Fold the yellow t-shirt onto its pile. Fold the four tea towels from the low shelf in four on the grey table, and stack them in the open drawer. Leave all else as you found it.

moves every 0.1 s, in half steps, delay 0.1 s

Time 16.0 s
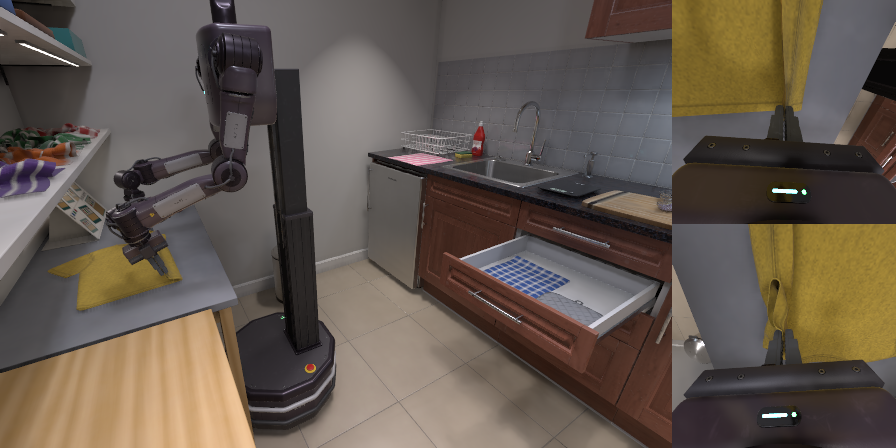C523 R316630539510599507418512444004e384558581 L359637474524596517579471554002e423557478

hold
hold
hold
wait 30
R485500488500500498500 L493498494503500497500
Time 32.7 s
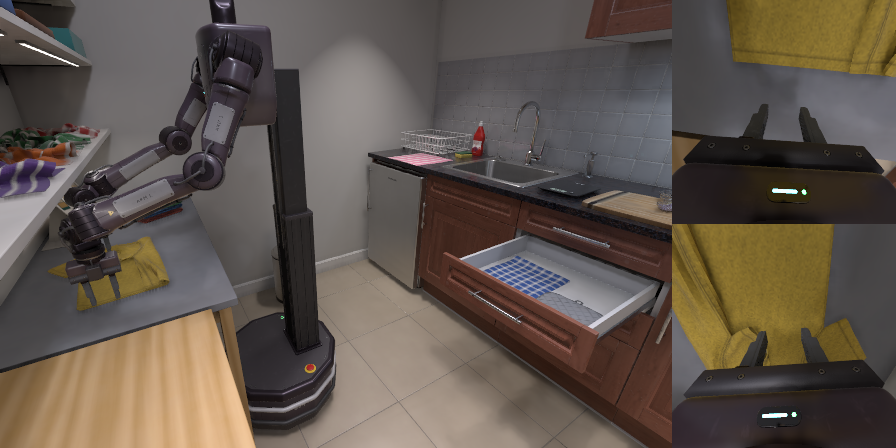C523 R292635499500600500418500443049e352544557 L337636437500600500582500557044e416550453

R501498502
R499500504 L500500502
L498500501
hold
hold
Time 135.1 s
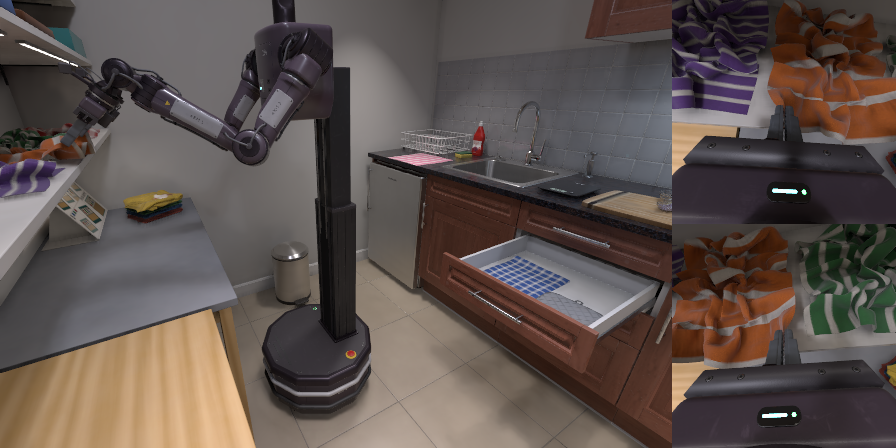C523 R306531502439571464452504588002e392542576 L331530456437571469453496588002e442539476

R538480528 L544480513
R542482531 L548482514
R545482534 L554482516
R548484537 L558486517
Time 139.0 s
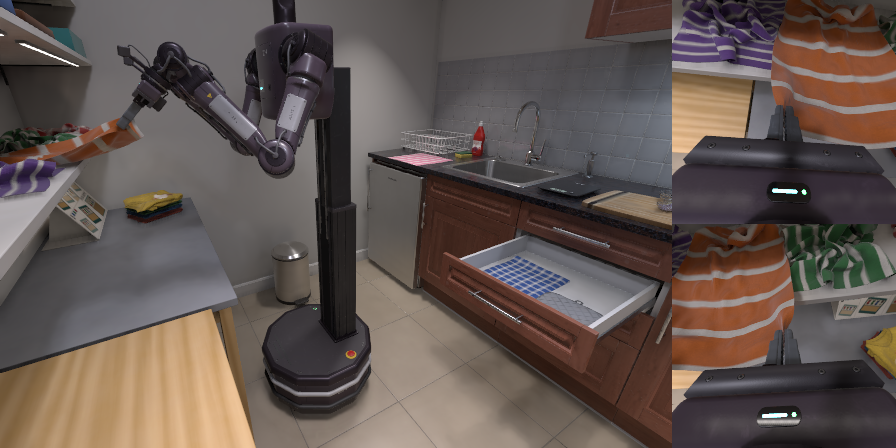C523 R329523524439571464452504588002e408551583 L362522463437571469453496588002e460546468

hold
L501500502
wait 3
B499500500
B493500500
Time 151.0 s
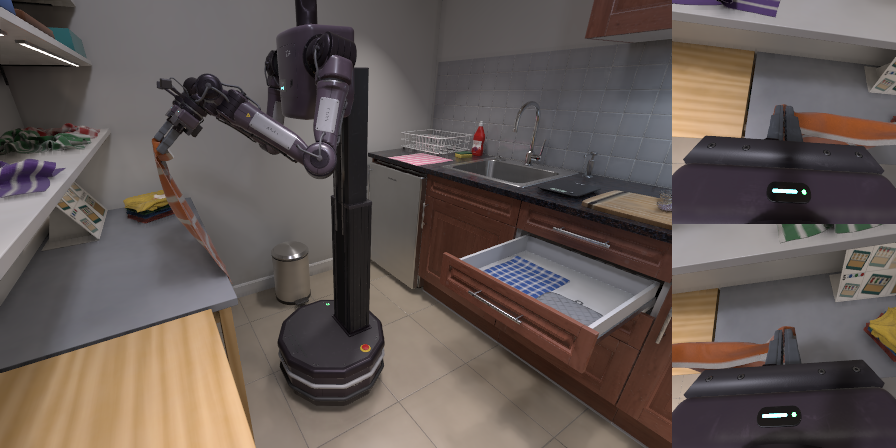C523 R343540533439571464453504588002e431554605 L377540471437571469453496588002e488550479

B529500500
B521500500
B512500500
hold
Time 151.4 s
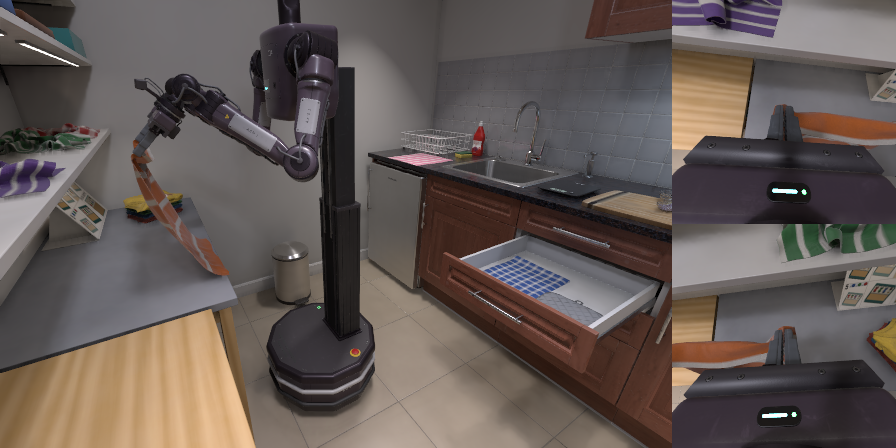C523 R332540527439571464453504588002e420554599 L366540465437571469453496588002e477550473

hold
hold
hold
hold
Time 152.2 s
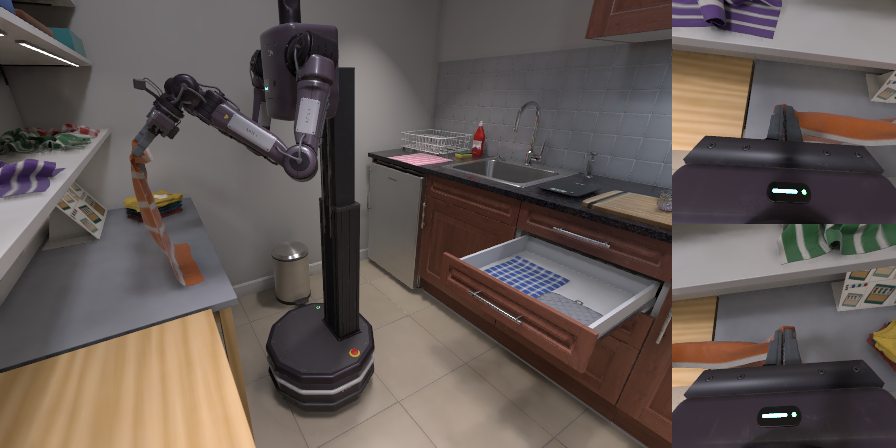C523 R332540527439571464453504588002e419554598 L366540465437571469453496588002e476550473

hold
hold
hold
hold
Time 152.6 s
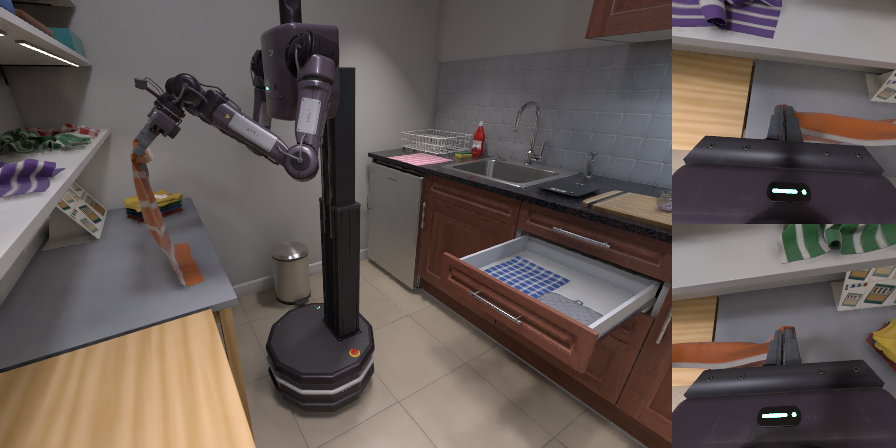C523 R333540527439571464453504588002e419554598 L366540465437571469453496588002e476550472

hold
hold
hold
hold
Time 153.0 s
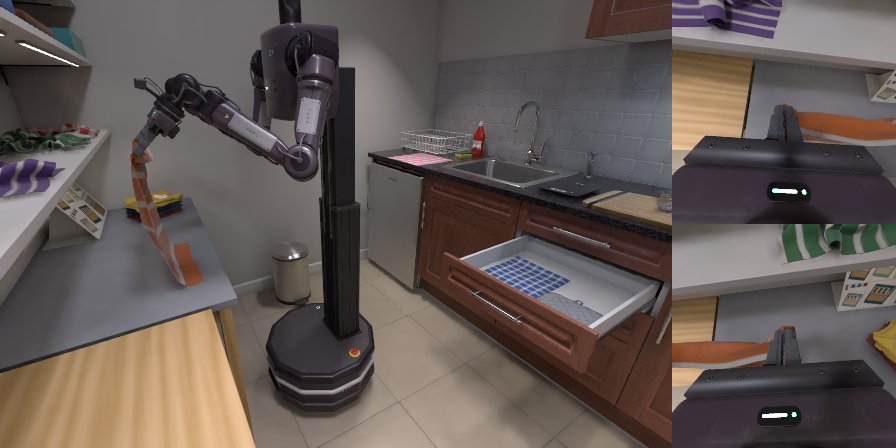C523 R333540527439571464453504588002e419554598 L366540465437571469453496588002e476550472

hold
hold
hold
hold
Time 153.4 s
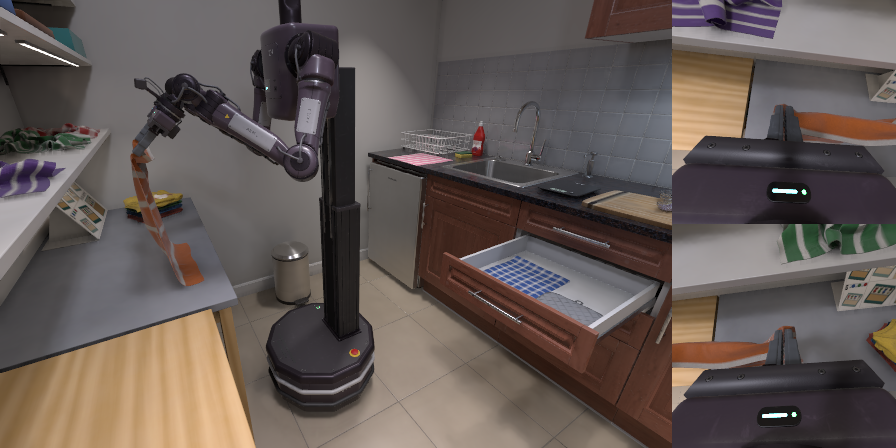C523 R333540527439571464453504588002e419554598 L366540465437571469453496588002e476550472

hold
hold
hold
hold
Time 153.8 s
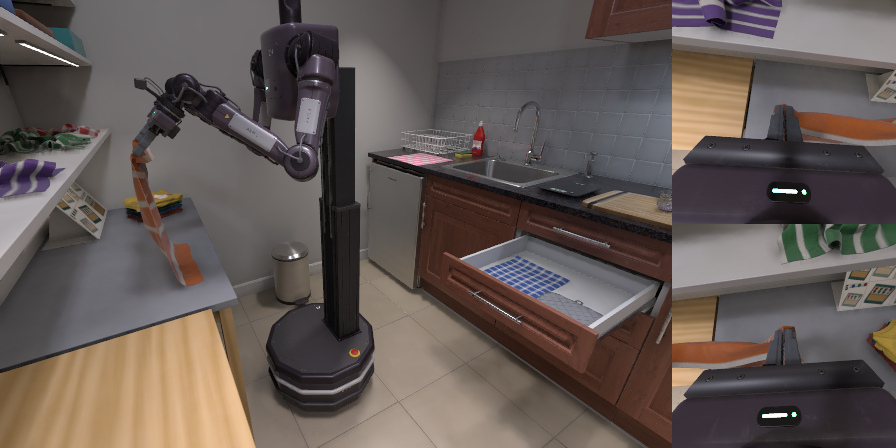C523 R333540527439571464453504588002e419554598 L366540465437571469453496588002e476550472

hold
hold
hold
hold
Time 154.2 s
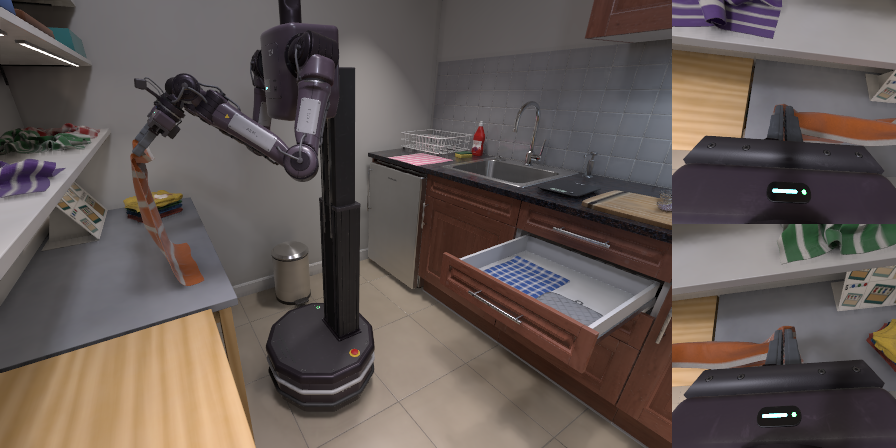C523 R333540527439571464453504588002e419554598 L366540465437571469453496588002e476550472

hold
R498504500 L498504500
R495508497500500502500 L495508497500500502500
R489514495497500503500 L489514495497500503500
R483520494497500505500 L485520494497500505500
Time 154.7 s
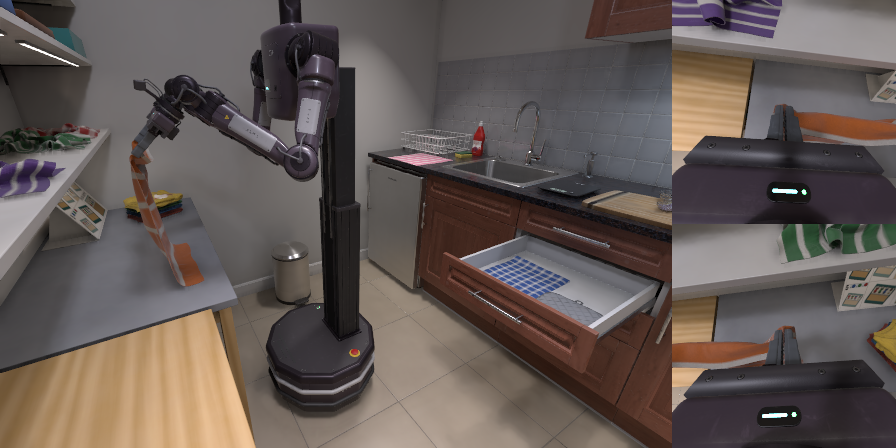C523 R332541527439570464453504588002e418554599 L365541465436571469453496588002e476550473

R480528491497500505500 L482528491497498505500
R476532488496500507500 L478532490496498507500
R471536484496498507500 L472536487496500509500
R469538484496498509500 L470538486496500507500
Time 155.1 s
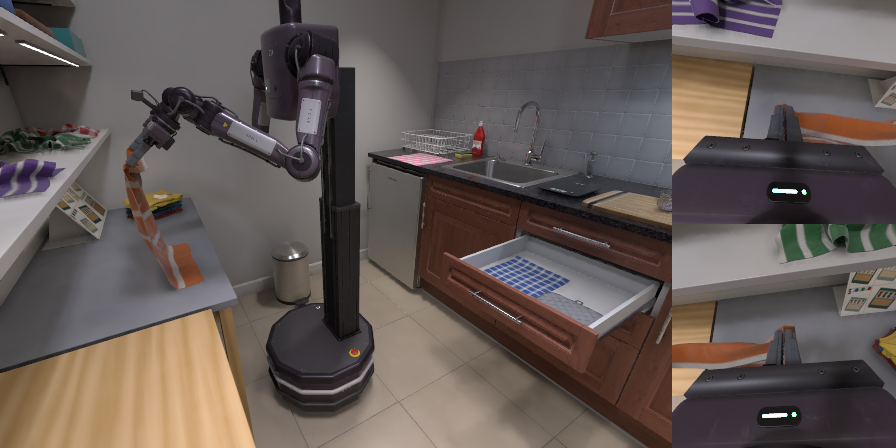C523 R327547525436567462453504588002e416553605 L361547463434567466452497588002e477550473

R469538484496500509500 L470538486496498507500
R469538486496500509500 L470538486496498509500
R467536485496500507500 L469538484496500509500
R467538483496500507500 L469538484496500509500
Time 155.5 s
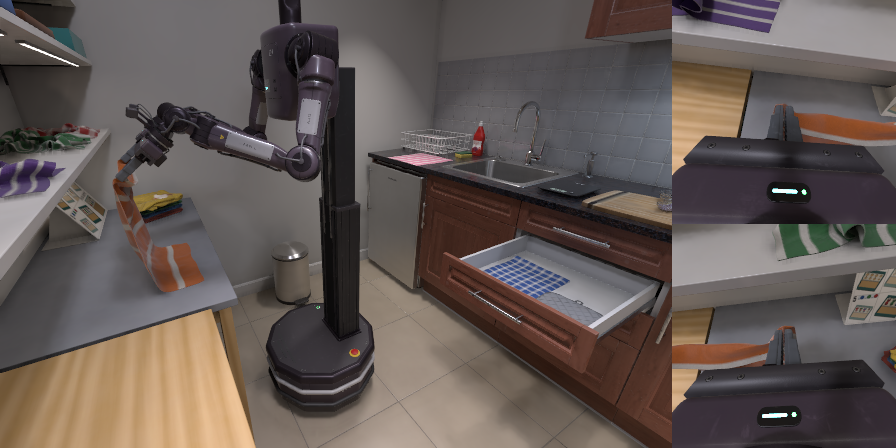C523 R319556521432561460452504588002e411551610 L353556459430562464452497587002e477551474

R468538481496498509500 L469536484496498509500
R467536483496498509500 L469536486496498507500
R469536486497500505500 L469538486497500505500
R467536483499500504500 L469538486
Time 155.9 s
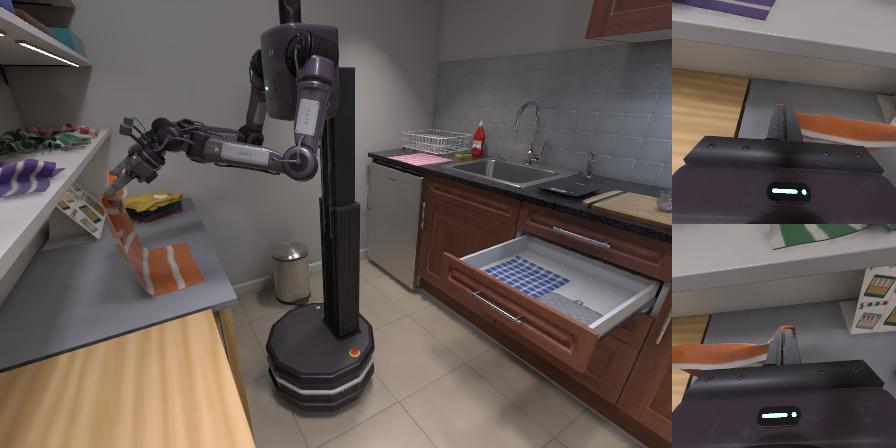C523 R311565517429556458451504587002e407550609 L346565455427556461451497587002e474551476

R468536481499500504500 L469536484499500504500
R467536483 L469536484499498504500
R467536483498498501500 L469534484497498503500
R465534483497498503500 L469534486
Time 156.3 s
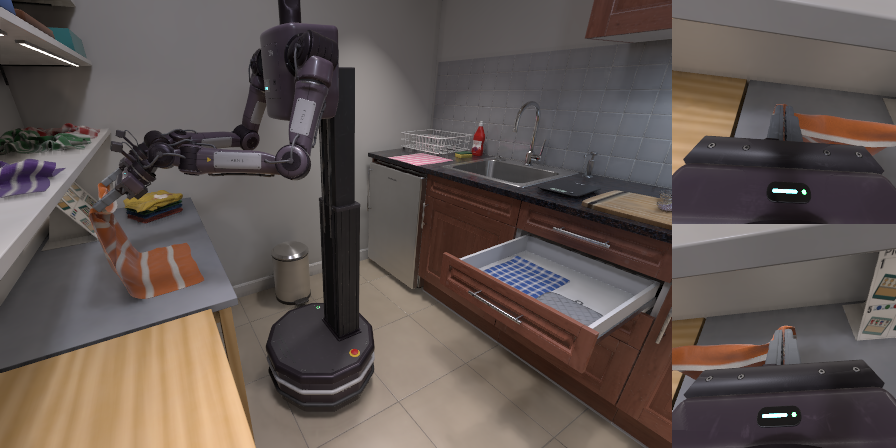C523 R303574513427554457451503587002e404549604 L338574451426554460451496587002e469550477

R465534483 L467536483499500504500
R467534483499500504500 L467534483499500504500
R469532484 L469532484
R470528486500500502500 L472528487500498502500
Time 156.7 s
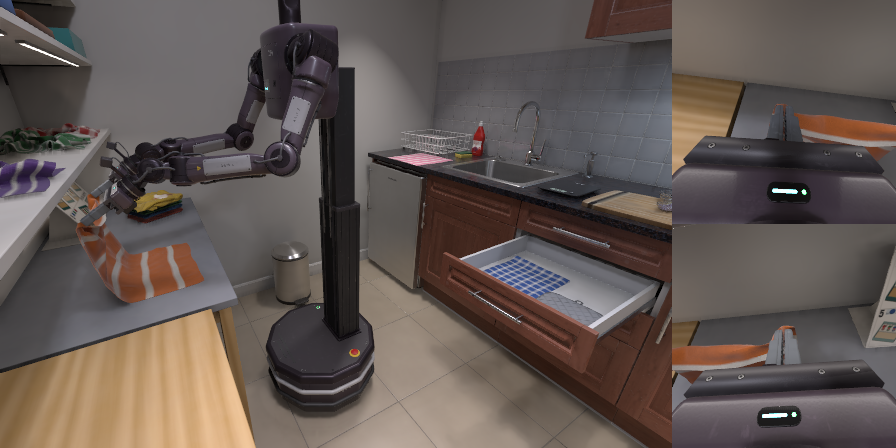C523 R295582508427552456450504587002e399547597 L330582448425552459451497587002e461548478

R476522488500498502500 L478522488
R482516491 L482518491498500501500
R487510495498500501500 L487512493
R493508496 L493506496500500502500
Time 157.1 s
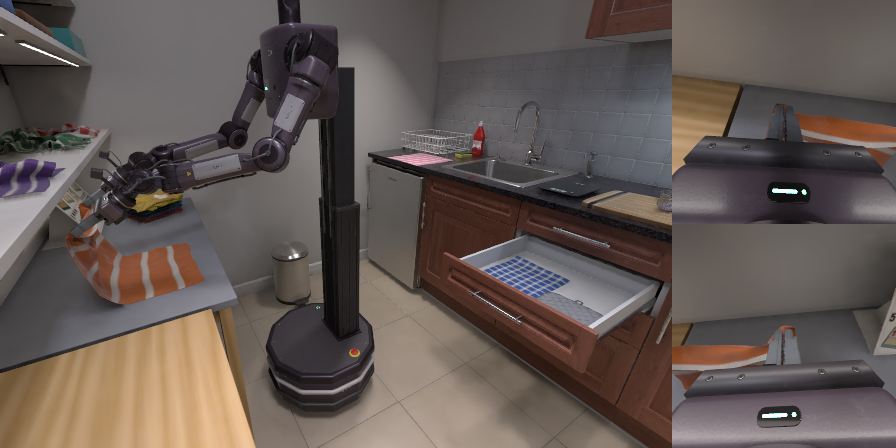C523 R288588505426551455450503586002e395544591 L324588445425551458450497587002e454545479

L500502498
R502498500
L504498501
hold
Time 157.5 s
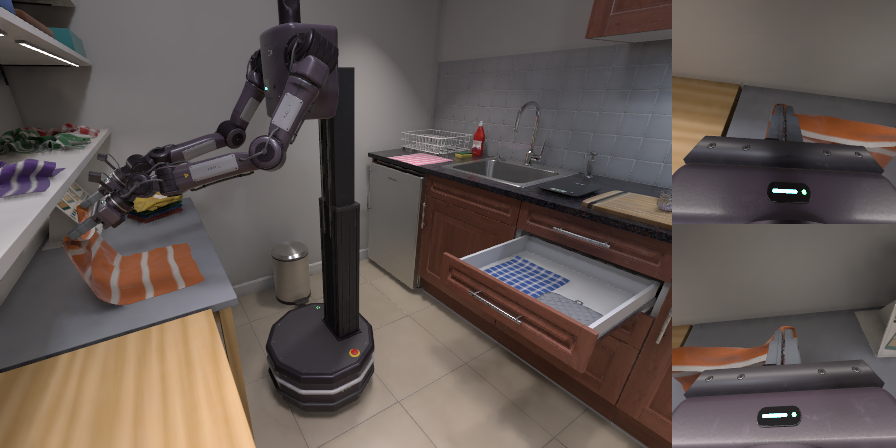C523 R287590505426550455450504586002e394544589 L322590444424550458450497587002e452544480

hold
hold
hold
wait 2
R507500504 L508500502
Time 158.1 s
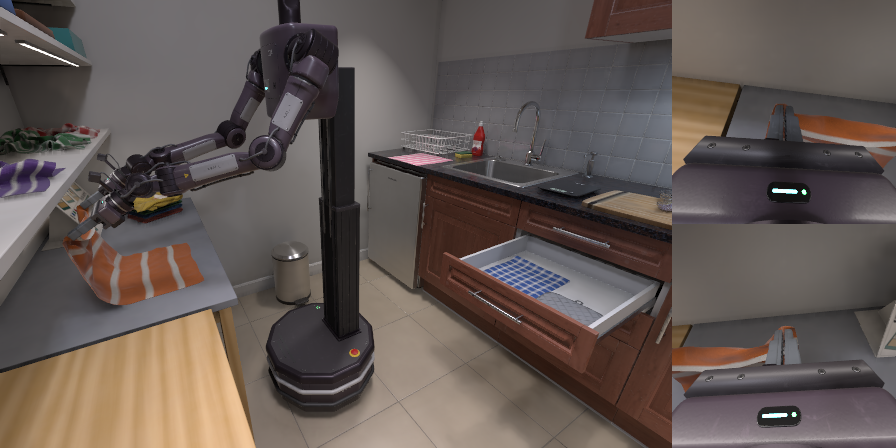C523 R287590505426550455450504586002e394544589 L322590444424550458450497587002e452544480

R513504507 L513504505
R518510511502500500500 L518510509500498498500
R522512512 L524512512
R527516515500500498500 L529516518500500498500
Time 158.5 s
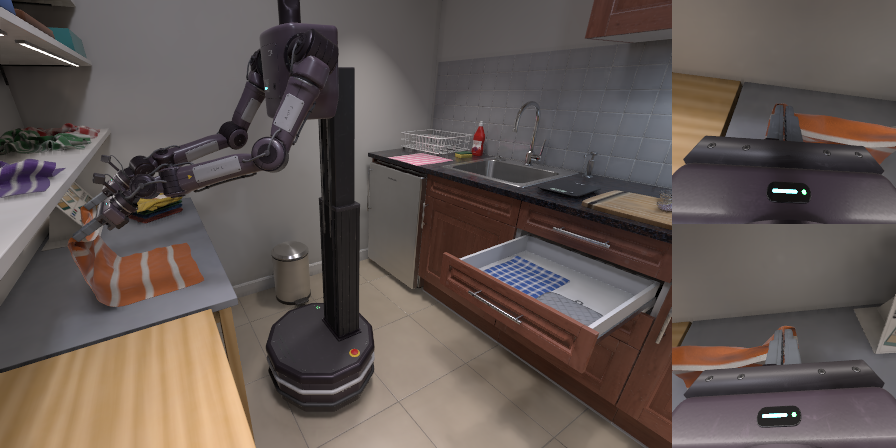C523 R289592506426550455450503586002e396545591 L325592446425551458450497586002e454545480

R532520519 L534522519
R538524522503500497500 L538524522502500499500
R541528525 L542528523503500497500
R543530525502498499500 L544530523
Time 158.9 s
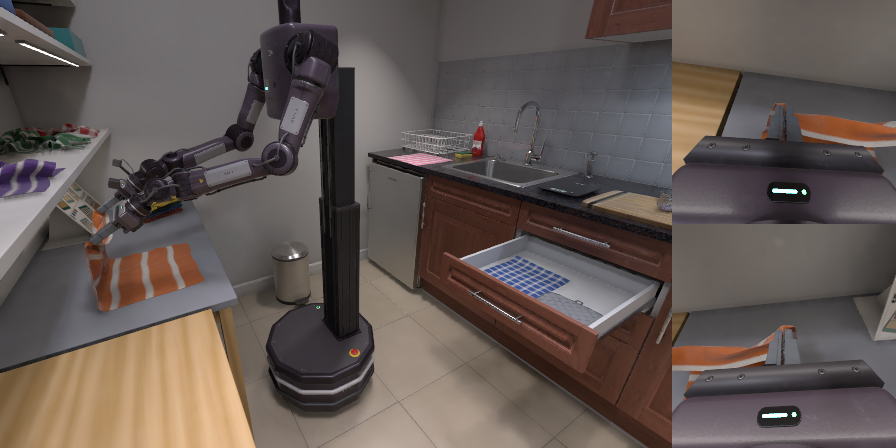C523 R296597511427553456450504586002e401548595 L332597450426553459450496586002e460548482

R544530523501498496500e518508527 L543530525500498498500
R542530523501500496500 L543530525501498496500
R541532525503500497500 L541530525503500497500
R541532525 L542532523503500497500
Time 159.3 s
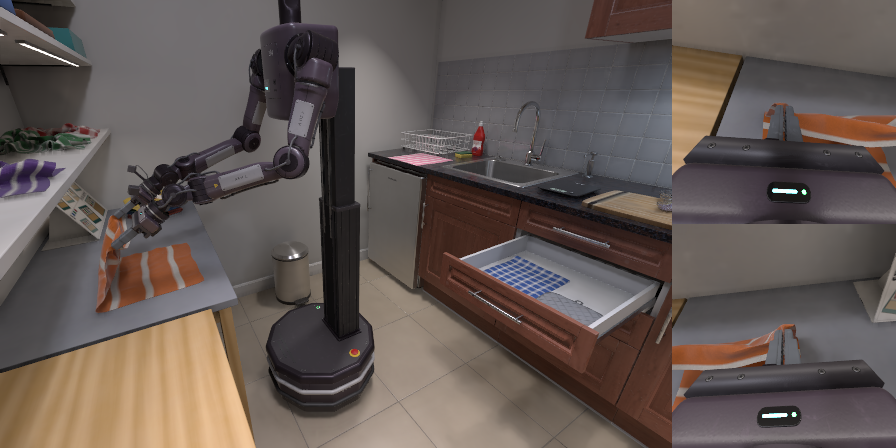C523 R306604516429555456449504586002e406550602 L341604456427555459449497586002e468552484

R542530523500498498500 L542532523e524506502
R542532523503498497500 L544532523500500498500
R540532522503500497500 L544532523503500497500
R540534522503500497500 L542534523503500495500
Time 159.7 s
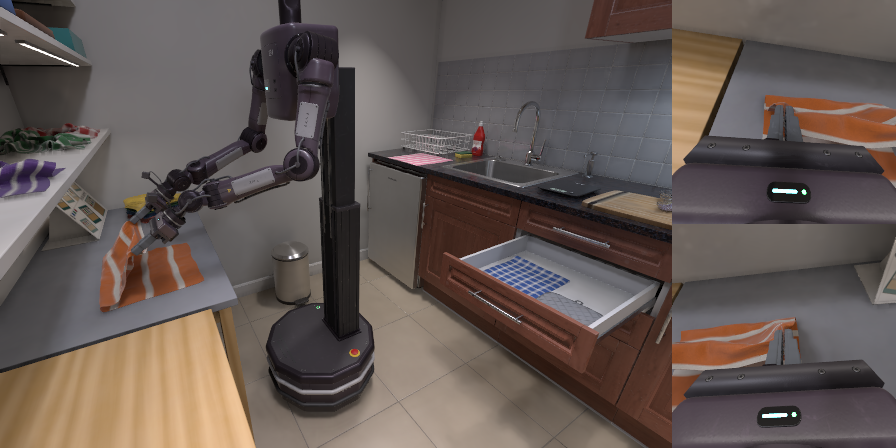C523 R314612522431557456449503586002e412552608 L350612461428557460449497586002e475553485

R541534525503500495500 L539534524503500495500
R541534525503500495500 L541534525503500495500
R540534522503500495500 L541534525503500495500
R540534522503500495500 L542536523501500494500
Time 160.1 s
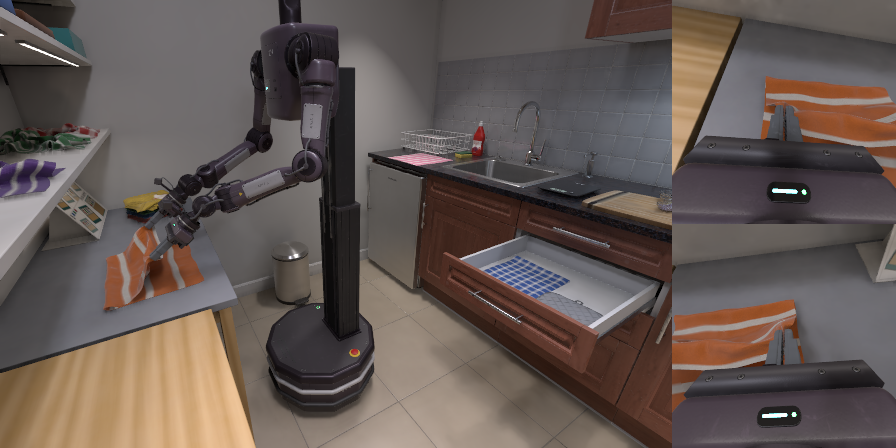C523 R323620527433561458449503586002e417553612 L359620467431561462449496586002e481555488

R540536522504500493500 L542536523501500494500
R540536522503498495500 L540536522503500495500
R539536524503498495500 L540536522504498493500
R539536524503500495500 L540536522504500493500
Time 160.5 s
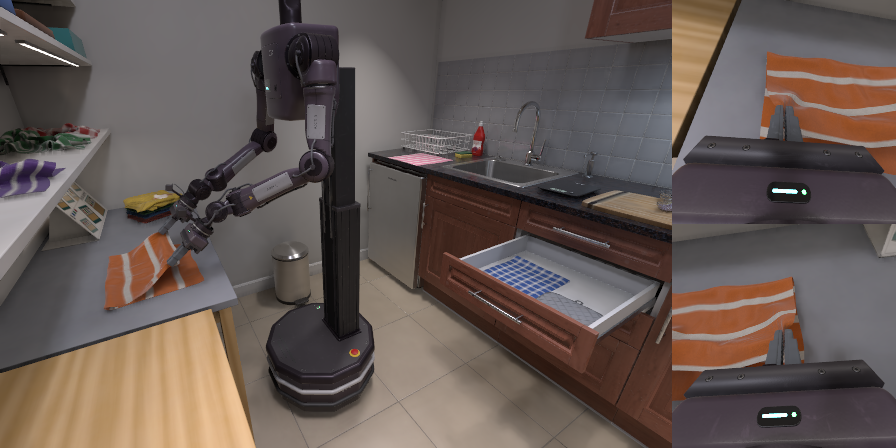C523 R331628532436565459448503586002e421553615 L368628472434565463449497586002e485555490

R538536522503500495500 L540536522503500495500
R536534520503500495500 L536532520503500497500
R531528516503500495500 L531530518503500497500
R526522513 L525524515503500497500
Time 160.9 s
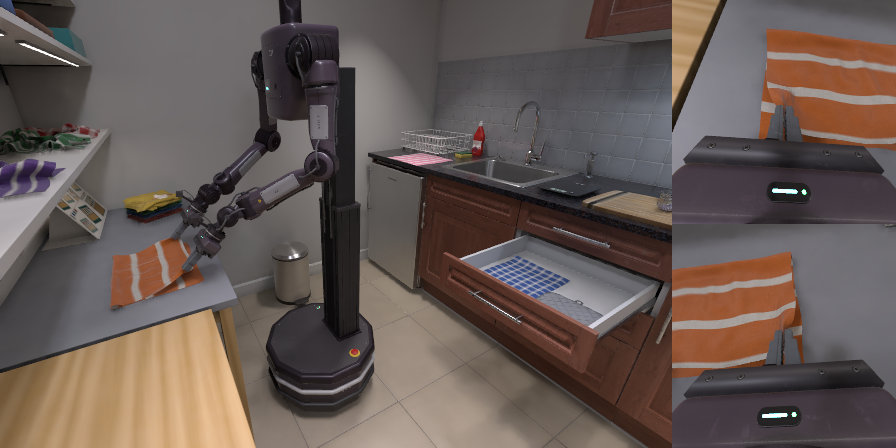C523 R339636537439569461449503586002e425553617 L376636477436568465449497586002e489556493

R520518511500500498500 L522520512503500497500
R515514508500500498500 L516514508
R511510507 L511508507500500498500
R507504504 L505504503
